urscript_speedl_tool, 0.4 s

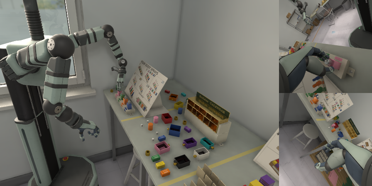R -231 608 704, 0 100 -1, 82 1 57, 48, tips 13 9 105, 20 69 105, 6 70 105, -8 33 55. L -140 630 1292, -1 100 -1, 6 1 100, 27, tips 13 -20 104, 20 -59 105, 5 -59 105, -9 -34 55. Base. Camera 708, 1 46 89, 100 -2 0

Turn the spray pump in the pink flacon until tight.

speedl(in_tool([0.000, 0.000, 0.000, 0.00, 0.00, 0.00]), a=5) # right
rq_move(102) # right
set_thumb([0.000, 0.000, 0.000]) # right
set_index([0.000, 0.000, 0.000]) # right
set_middle([0.000, 0.000, 0.000]) # right
set_ring([0.000, 0.000, 0.000]) # right
speedl(in_tool([0.000, -0.009, 0.000, 0.00, 0.00, 0.02]), a=5) # left
rq_move(180) # left
set_thumb([0.000, -0.005, 0.000]) # left
set_index([0.000, 0.008, 0.001]) # left
set_middle([0.000, 0.010, 0.000]) # left
set_ring([0.000, 0.000, 0.000]) # left
set_base([0.000, 0.000, 0.000])
